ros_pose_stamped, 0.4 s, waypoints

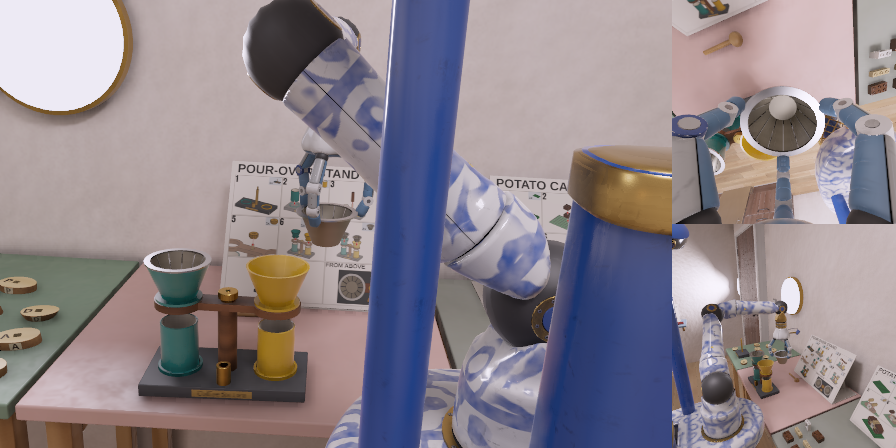R 427 222 272, 1 -1 -100, -74 -67 0, 93, tips 0 -56 147, 46 25 147, -47 26 147. Base. Camera -491 204 537, 95 1 -30, 2 -100 5
pose: {position: {x: 0.4268, y: 0.2223, z: 0.2719}, orientation: {x: 0.914, y: -0.406, z: 0.006, w: 0.001}}
gripper: {position: 0.0927}
thumb: {thumb_x: 0.0000, thumb_y: -0.0565, thumb_z: 0.1468}
index: {index_x: 0.0459, index_y: 0.0255, index_z: 0.1468}
middle: {middle_x: -0.0474, middle_y: 0.0260, middle_z: 0.1466}
base: {forward: 0.0000, left: 0.0000, turn_left: 0.000}

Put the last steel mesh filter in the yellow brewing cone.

pose: {position: {x: 0.3618, y: 0.2823, z: 0.2799}, orientation: {x: 0.914, y: -0.406, z: -0.002, w: 0.001}}
gripper: {position: 0.0784}
thumb: {thumb_x: 0.0000, thumb_y: -0.0518, thumb_z: 0.1469}
index: {index_x: 0.0370, index_y: 0.0216, index_z: 0.1458}
middle: {middle_x: -0.0391, middle_y: 0.0221, middle_z: 0.1465}
base: {forward: 0.0001, left: -0.0004, turn_left: 0.000}
